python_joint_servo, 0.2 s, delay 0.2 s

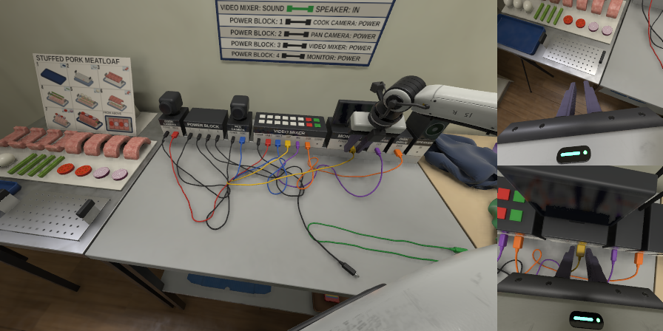R joints 97 81 -107 93 -106 64 46, 497 -554 70, 34 -19 -92, -49 -87 0, 28. L joints 90 86 -83 129 -106 74 45, 452 360 166, 50 0 -87, 0 -100 0, 20. Torso joints 393. Base. Head -22 45. Camera 146 -30 505, 66 -26 -71, -37 -93 0
right.servo_j([1.690, 1.417, -1.860, 1.624, -1.850, 1.110, 0.808])
right.gripper.move(0.028)
left.servo_j([1.574, 1.503, -1.451, 2.251, -1.858, 1.285, 0.784])
left.gripper.move(0.020)
torso.move(0.393)
base.move(0.000, 0.000, 0.000)
head.move(-0.377, 0.784)

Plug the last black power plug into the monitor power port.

right.servo_j([1.714, 1.457, -1.839, 1.686, -1.859, 1.156, 0.815])
left.servo_j([1.574, 1.503, -1.451, 2.251, -1.857, 1.284, 0.783])
head.move(-0.375, 0.784)
